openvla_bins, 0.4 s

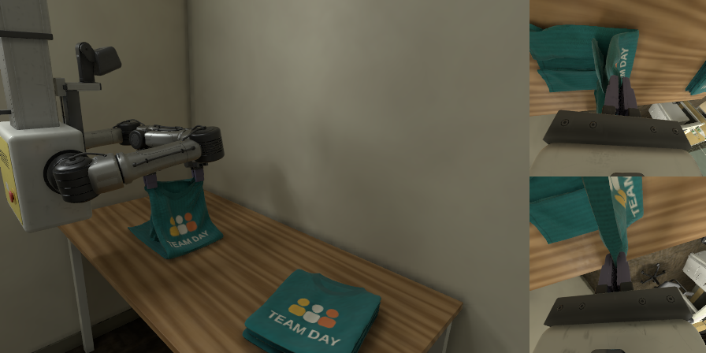R -426 32 1344, 13 98 13, 67 1 -74, 4. L -273 8 1480, 13 98 13, 67 1 -74, 4. Base. Camera 690, 3 -96 -29

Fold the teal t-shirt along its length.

107 145 155 119 133 119 13 107 144 153 120 130 119 11 128 128 128
